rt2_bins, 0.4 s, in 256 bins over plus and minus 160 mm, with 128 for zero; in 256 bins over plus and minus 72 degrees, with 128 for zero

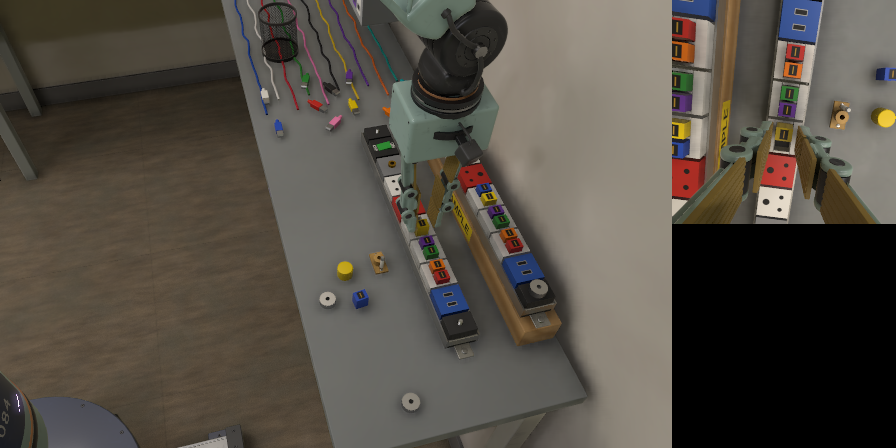R 825 95 78, 1 0 -100, -100 0 -1, 29. Base. Camera 532 -459 817, 16 60 -78, 97 -25 1

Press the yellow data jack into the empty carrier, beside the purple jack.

0 128 126 131 128 128 128 213 128 128 128
